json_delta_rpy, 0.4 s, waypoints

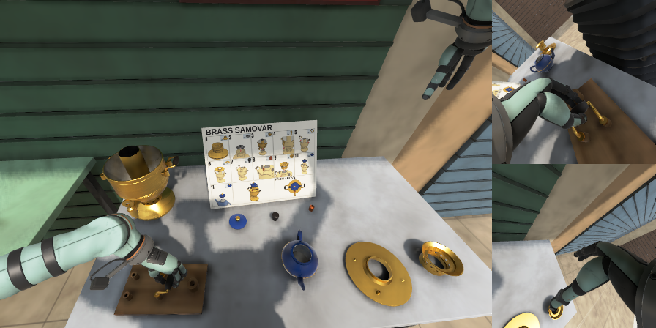R 520 -441 480, 1 0 -100, 50 -87 1, 81, tips 13 -10 103, 18 89 104, 3 90 105. L 354 159 62, -14 5 -99, 7 100 4, 19, tips 13 -23 104, 21 -53 106, 5 -55 105. Base. Camera 162 -10 629, 73 -9 -67, -10 -99 2

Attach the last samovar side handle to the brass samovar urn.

{"right": {"position": {"x": 0.6, "y": 0.2, "z": 0.0}, "rotation": {"roll": 0.1, "pitch": 0.1, "yaw": 0.2}}, "left": {"position": {"x": 0.1, "y": 0.3, "z": 0.7}, "grip": 0.02, "thumb": {"thumb_x": 0.5, "thumb_y": -3.5, "thumb_z": -0.8}, "index": {"index_x": -1.1, "index_y": 5.3, "index_z": -0.6}, "middle": {"middle_x": 0.0, "middle_y": 7.5, "middle_z": 0.0}}, "base": {"forward": 0.3, "left": -0.5, "turn_left": 0.1}}
